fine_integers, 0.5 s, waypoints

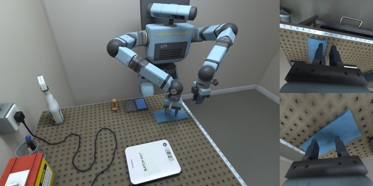R 678 -216 44, 0 0 -100, -47 -88 0, 48. L 694 -70 122, 0 0 -100, 100 0 0, 22. Camera 1247 -561 651, -78 21 -59, 25 97 2
67793,-21568,4439,30472,-7603,8,4819,69445,-7036,12213,-22204,-22202,63,2201

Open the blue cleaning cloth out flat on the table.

69626,-25751,4187,25852,-17856,-4,2745,70146,-11833,6808,-22224,-22217,64,2201
